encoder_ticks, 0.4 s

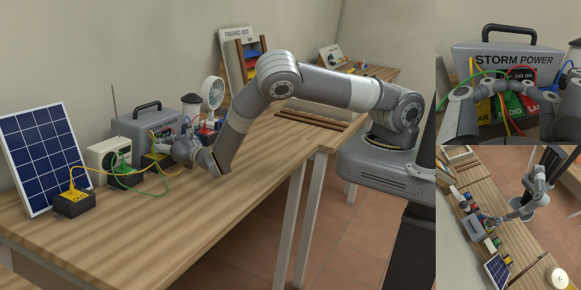R joints -52 72 -32 103 72 -69 119, 775 132 86, 97 -24 -4, -24 -97 4, 0, tips 0 -13 158, 30 119 162, 0 9 159, -30 119 162. Torso joints 796. Base. Camera -93 1257 646, 46 -81 -37, -85 -52 9
1459,2868,1684,3222,2869,1263,3402,0,0,-13,158,30,119,162,0,9,159,-30,119,162,796,0,0,2048

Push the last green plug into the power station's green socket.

1463,2885,1688,3208,2876,1261,3402,0,0,-11,156,30,119,162,0,5,157,-30,119,162,795,0,0,2048
